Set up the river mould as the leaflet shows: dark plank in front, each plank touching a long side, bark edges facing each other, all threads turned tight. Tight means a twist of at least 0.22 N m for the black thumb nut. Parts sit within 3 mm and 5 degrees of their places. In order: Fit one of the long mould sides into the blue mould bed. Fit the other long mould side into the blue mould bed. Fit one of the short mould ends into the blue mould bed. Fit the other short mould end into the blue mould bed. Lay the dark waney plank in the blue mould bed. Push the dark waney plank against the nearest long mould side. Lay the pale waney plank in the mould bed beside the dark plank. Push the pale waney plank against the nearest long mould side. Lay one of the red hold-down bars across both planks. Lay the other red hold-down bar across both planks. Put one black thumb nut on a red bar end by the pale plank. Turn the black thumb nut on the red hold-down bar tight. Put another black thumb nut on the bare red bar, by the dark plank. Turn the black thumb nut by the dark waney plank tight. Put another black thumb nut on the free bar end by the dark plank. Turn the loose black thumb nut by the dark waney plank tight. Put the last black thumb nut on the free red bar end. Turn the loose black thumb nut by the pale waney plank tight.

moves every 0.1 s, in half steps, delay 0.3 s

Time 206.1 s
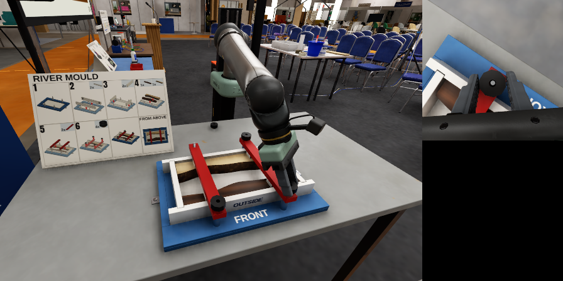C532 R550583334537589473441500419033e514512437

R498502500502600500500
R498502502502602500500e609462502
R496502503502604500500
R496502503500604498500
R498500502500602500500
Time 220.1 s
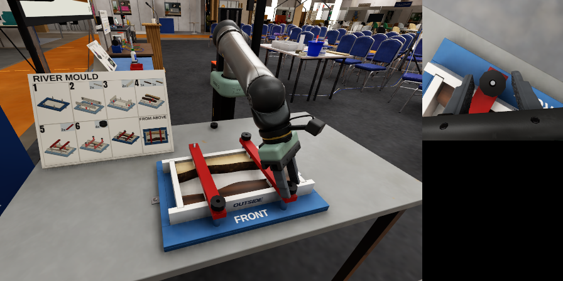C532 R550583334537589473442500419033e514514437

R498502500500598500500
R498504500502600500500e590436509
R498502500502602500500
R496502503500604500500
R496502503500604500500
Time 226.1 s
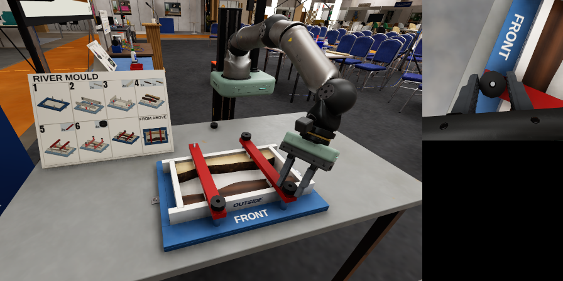C532 R549584334467589468430500572052e553503438

R506502499502396500500
R504500501502398500500
R502498500500402498500
R502498500500400498500
R502500500500398498500
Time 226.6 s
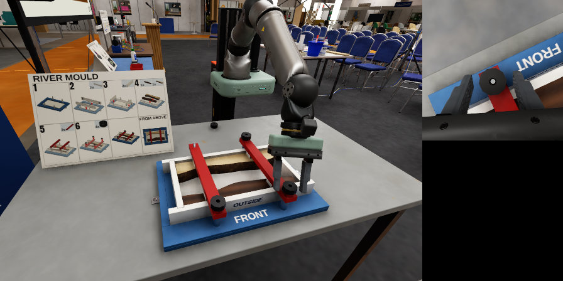C532 R549584334504589456401499489052e527494440

R498502500500418498460
R498502500500460498460
R500500500500510498460
R500500498500560500490
R500502498500590500490e519414515
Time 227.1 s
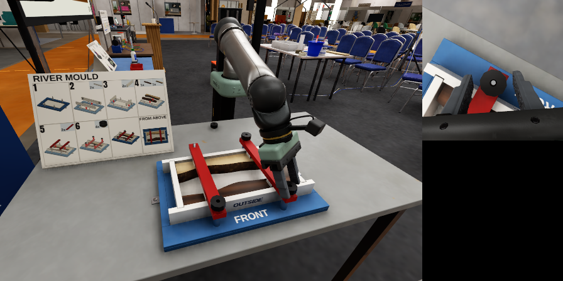C532 R550583334536589473442499419035e515513437

R498502500500598500490
R498504500502600500500
R498504500502602500500
R496502501500604500500
R496502503500606500500
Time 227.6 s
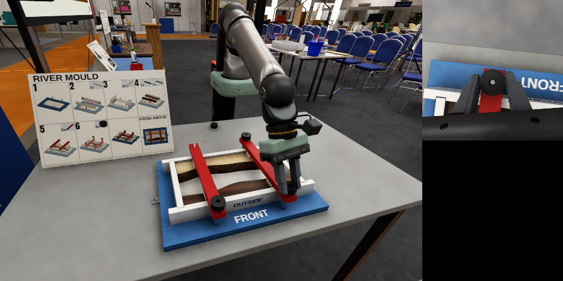C532 R549583333513589456404500472033e526494440

R496502503500606500500
R496502503500592500500
R498502502500552500500
R500502500500502500519
R500502500500448500500
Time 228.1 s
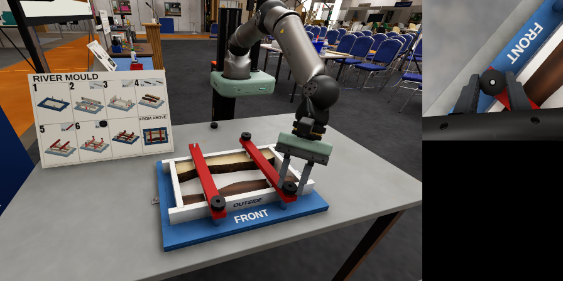C532 R548583334471589465423500563033e553503438

R500500498500410500500e433418514
R502498500500398500500
R504500499500396500500
R506500501500398498500
R502498500500400498500
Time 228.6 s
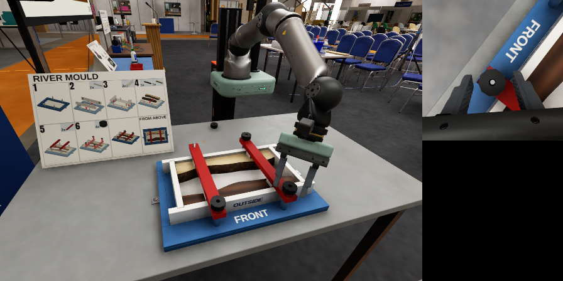C532 R548584334484589458406500535052e542493440

R502498498500400498500
R502498500500398498500
R498500500500406498460
R496502503500442498460
R500504502500488500460
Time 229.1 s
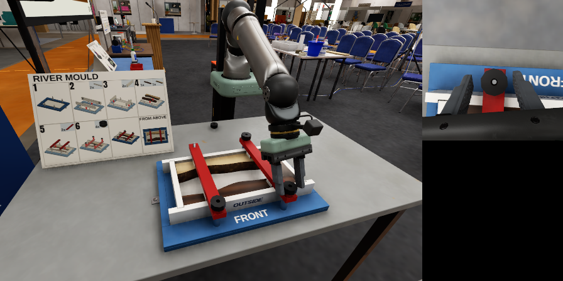C532 R550583334525589463418499443052e515504439

R500502500500540500500
R500504500500580500500e502422516
R498504500502596500500
R498504502502598500500
R496506503502600500500
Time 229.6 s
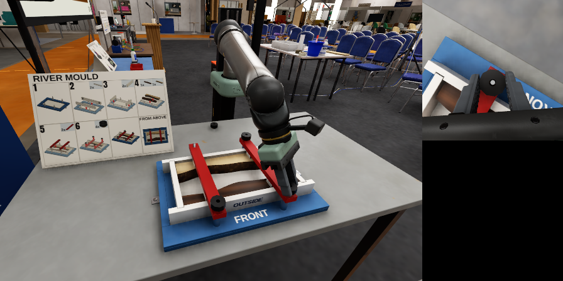C532 R550583333531589466426500433032e515504439

R496504503502602500500
R496504503502604500500
R497504505500606500500
R499502504500590500500
R501502504500564500500
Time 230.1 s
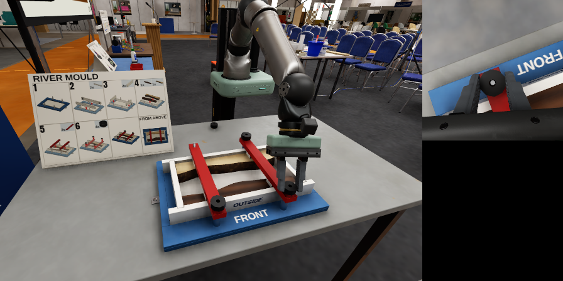C532 R549583333491589455402500520032e543493440

R501502504500538500500
hold
hold
R500502502500494500521
R502502500500458498500
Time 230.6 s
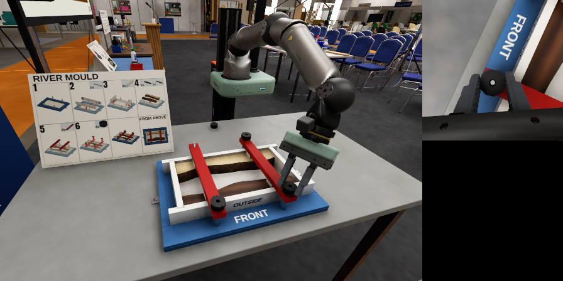C532 R548583334467589469431500572032e554506438

R502502500500420498500e441422513
R500498500500402500500
R504500499500398500500
R504500499500398498500
R502498500500398498500
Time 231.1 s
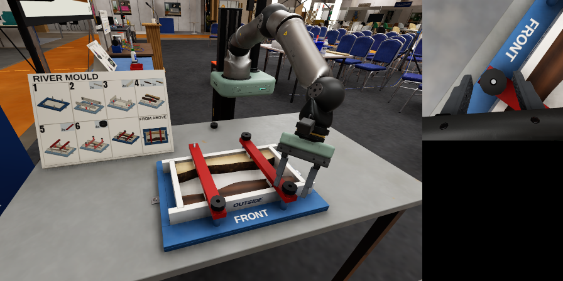C532 R549584334482589458408500539053e543494440

R502498500500400498500
R500498500500406498460
R496498501500440498460
R496500501500480498462
R500500500500510500500
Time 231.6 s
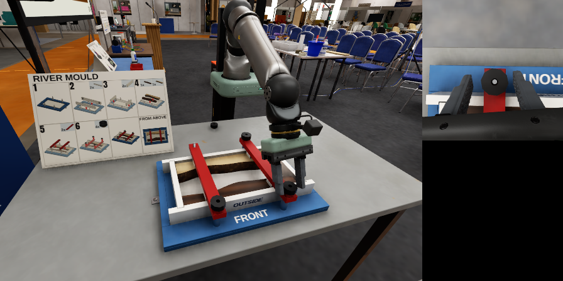C532 R550584334523589462415500447052e516503439

R500500500500524500500
R500500500500534500500
R500500500500538500500
R500500500500526500500
hold
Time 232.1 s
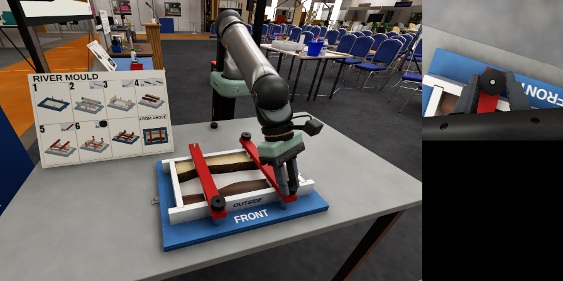C532 R549583334526589463418500442032e516501439

hold
R500502500502542500500
R498502500502578500500e580458504
R498500500500572500500
R500500500500550500500
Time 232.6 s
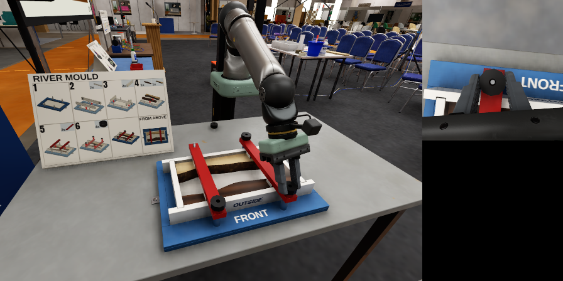C532 R549583333519589458409500459032e522496440

R500500502500530500500
hold
R500500502
hold
R500500502500504500520
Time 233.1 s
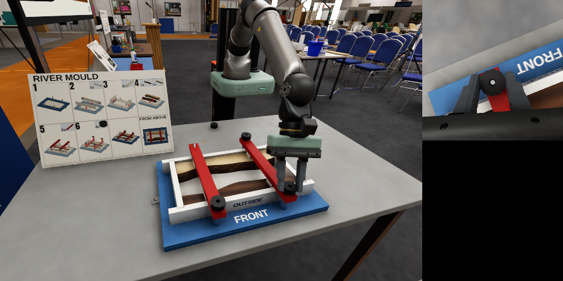C532 R549583333498589454400500504033e535492440

R500498502
hold
hold
hold
hold
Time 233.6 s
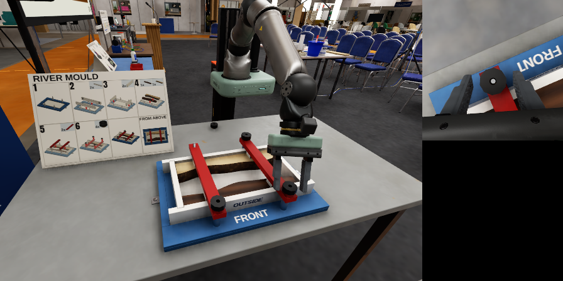C532 R549583334497589454400500506053e535491440

hold
R500482500
R500466502502498500500
R496464513502494500500
R490476528504486499500
R484484553506476499500
R475490575508466501500
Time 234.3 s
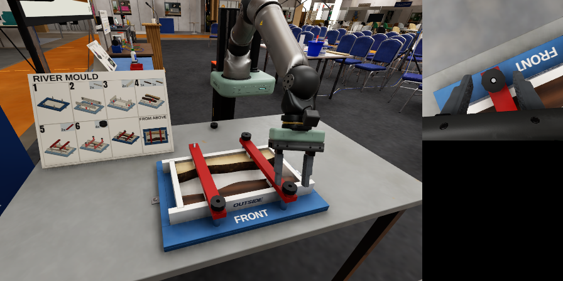C532 R549578335498589455400500504053e534488442

R471494585510460500500
R469500590512458502500
R469504590510458502500e421472538
R471504589510458502500
R467504590511458504500
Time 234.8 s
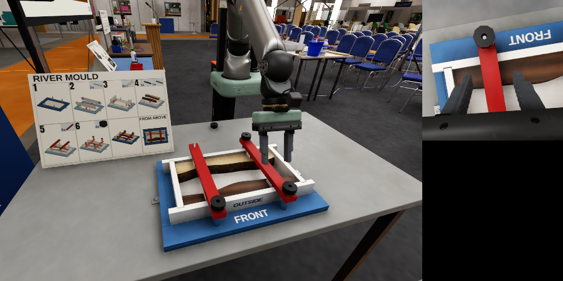C532 R542575354510593463404499473053e518474451

R469504590511458504500
R469504592511458506500
R465504590509456507500
R467504590509456507500
R465504590509458507500
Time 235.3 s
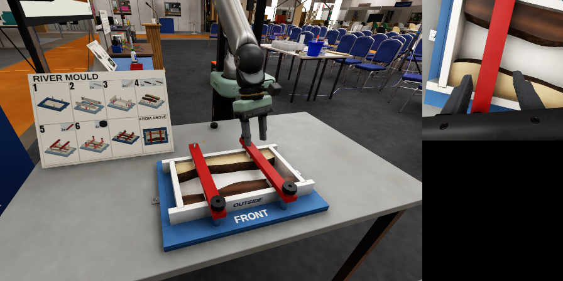C532 R533576379517596477422499438053e501468463

R465504592507458509500e460484544
R465504588507458509500
R465504588507458509500
R465504588505458509500
R465502588503460510500
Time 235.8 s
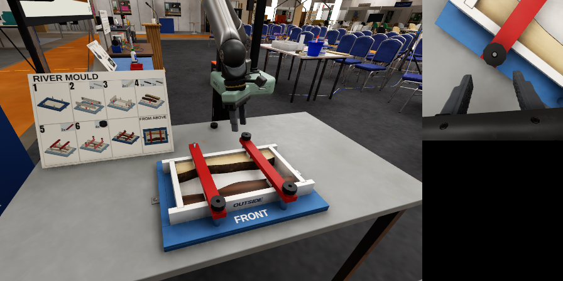C532 R524577404516598491453500412053e490463475

R465504588503460510500
R465506586503460510500
R464508584502460510500
R466516580500460510500e494484539
R469528574500464510500e494490527
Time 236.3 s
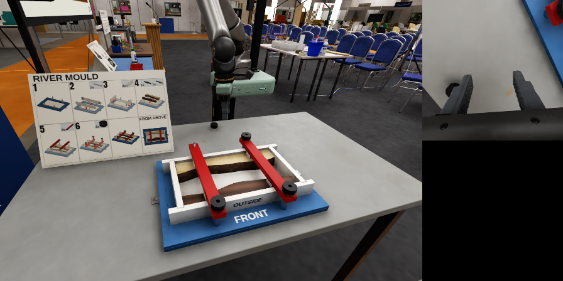C532 R514578428509600499491500400053e486456489

R473546563501470508500
R479558550501476506500
R488558530501486504500
R496548513500494502500
R498526502
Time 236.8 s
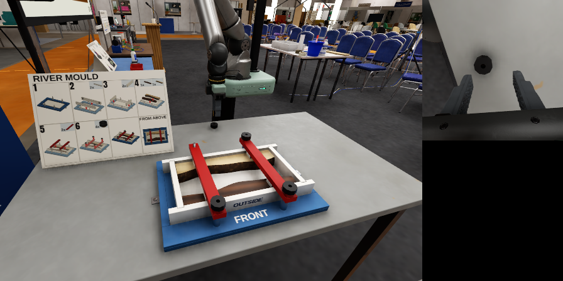C532 R506588447501600500522500403053e485454493

R500508500
R500500500
hold
hold
hold
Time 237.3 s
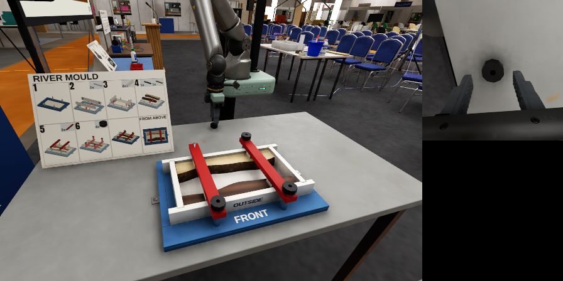C532 R506595449500600500525500403053e485457488

R500516500
R500534500
R500542500
R500538500
R500522500
hold
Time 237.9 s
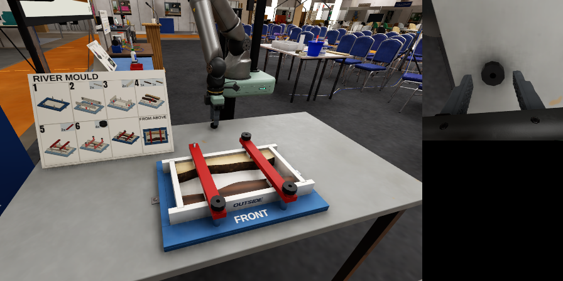C532 R506600449500600500525500403053e485461483

hold
R500500500500502500460
R500500500500500500460
R500500500500500500468
hold
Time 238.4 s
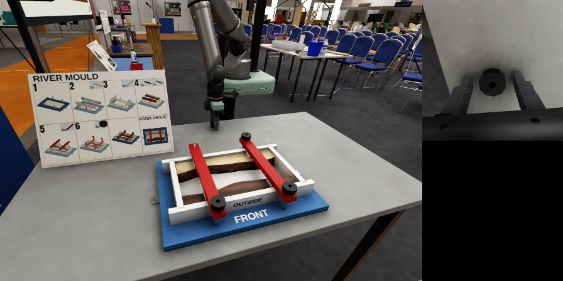C532 R506604449500600500525500403047e485463480

hold
hold
R500482500e496490517
R500468498498498500500e497482531
R496464484498490500500
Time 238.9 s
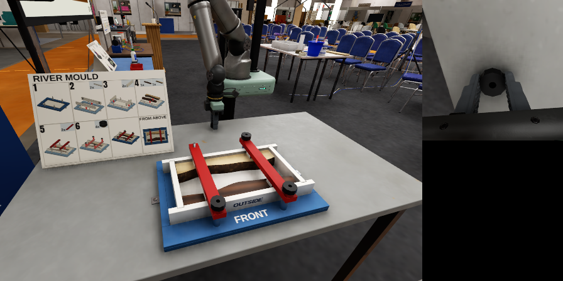C532 R506604449500600500524500403031e485463480

R493466465500482500500
R485468442502470500500
R480468424500460500500
R479470416500456500500
R479472414500454500500
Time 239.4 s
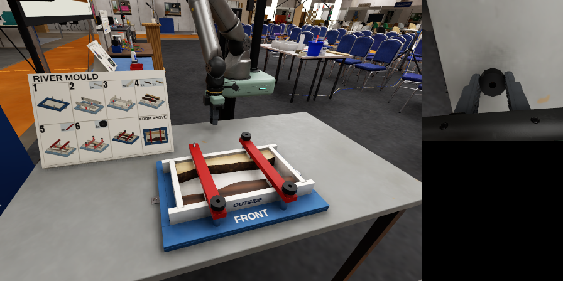C532 R504594441500600500538500407031e481461487

R477474413500452500500
R477474413498452500500
R479474412498454500500e476546475
R479474412500454500500
R477476415500454500500
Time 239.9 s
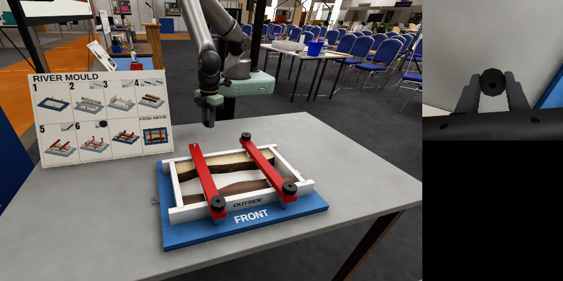C532 R498586418500600500574500432031e474470483

R479476414498454500500
R479476416498456500500
R480480420500458500500
R483486430500462500500
R486492446498470502500
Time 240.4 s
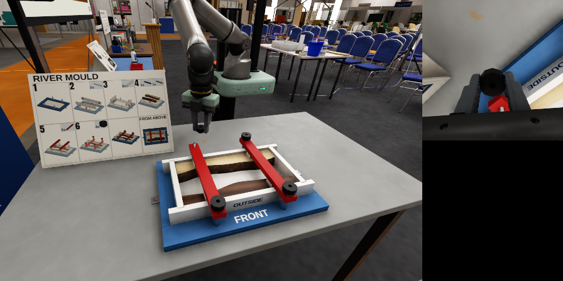C532 R492579394500600500595500470031e471483474

R491502467498482502500
R496512484498492500500
R497510494
R500504500500500500500
hold
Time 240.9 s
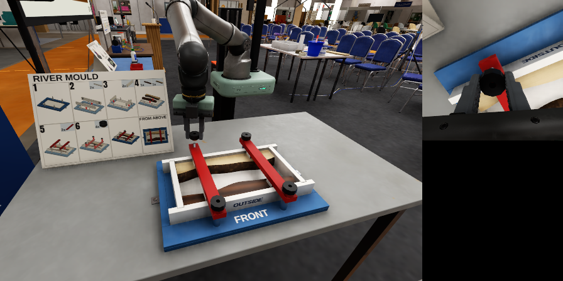C532 R489579381500600500600500493031e474491466

R500502500
hold
hold
hold
R500504502
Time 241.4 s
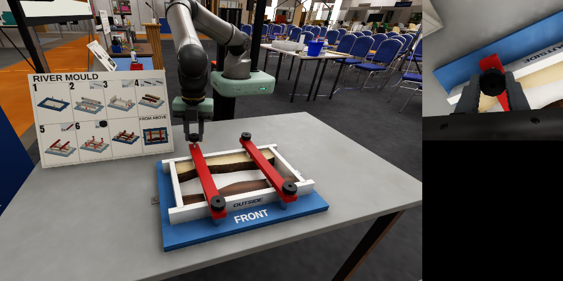C532 R488579381500600500600500493031e474492466

R500508502
R500510500
R502510500
R502508500
R500508500
R500508500
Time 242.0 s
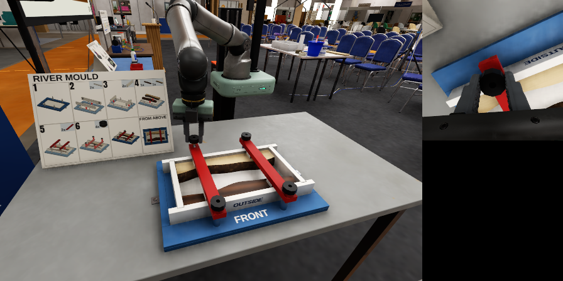C532 R489581381500600500600500493031e474492465

R500508500e494512501
R500506500e496508501
Re498504500
hold
hold
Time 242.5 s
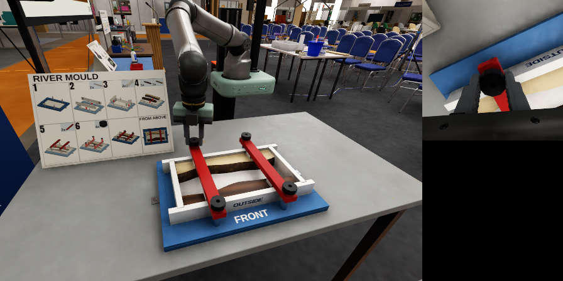C532 R489583381500600500600500493031e473494465

R500502500500548500500
R500500500500598500500
R500500500500616500500
R500500500500618500500e519478495
R500500500500618500500
